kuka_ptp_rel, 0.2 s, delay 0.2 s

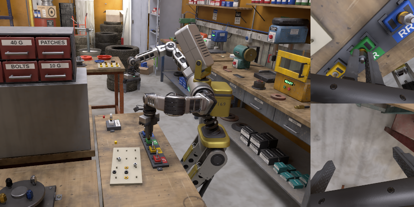R joints -41 136 26 87 -53 70 -114, 478 -355 131, 0 0 -100, 75 66 0, 110. L joints 115 54 -118 130 -83 75 29, 333 195 63, 0 0 -100, -68 -74 0, 13. Torso joints 396. Base. Camera 307 1503 757, 0 -93 -36, -100 -1 4

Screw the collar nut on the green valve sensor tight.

L: PTP_REL {A1 0.06, A2 -0.15, A3 -0.07, A4 0.02, A5 -0.04, A6 -0.09, A7 -22.21}
L: GRIP(0.2)
